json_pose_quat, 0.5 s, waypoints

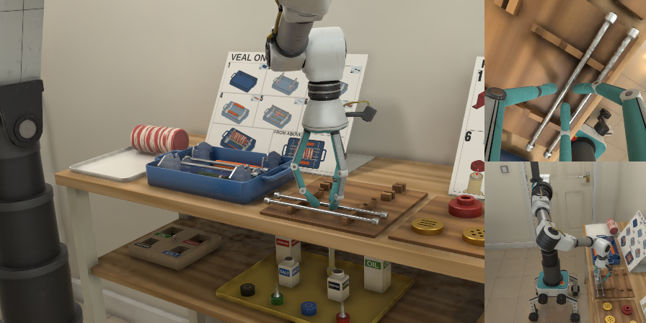R 403 -423 832, 0 0 -100, -100 -7 0, 27, tips 0 -20 199, 17 10 199, -17 10 199. Base. Camera -532 -1060 1251, 71 65 -28, 66 -75 -6
{"arm": {"position": [0.403, -0.423, 0.832], "rotation": [0.001, 0.732, -0.681, -0.001], "gripper": 0.027, "thumb": [0.000, -0.020, 0.199], "index": [0.017, 0.010, 0.199], "middle": [-0.017, 0.010, 0.199]}, "base": [0.000, 0.000, 0.000]}

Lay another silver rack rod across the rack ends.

{"arm": {"position": [0.403, -0.423, 0.825], "rotation": [0.000, 0.732, -0.681, 0.000], "gripper": 0.025, "thumb": [0.000, -0.018, 0.199], "index": [0.015, 0.009, 0.199], "middle": [-0.015, 0.009, 0.199]}}
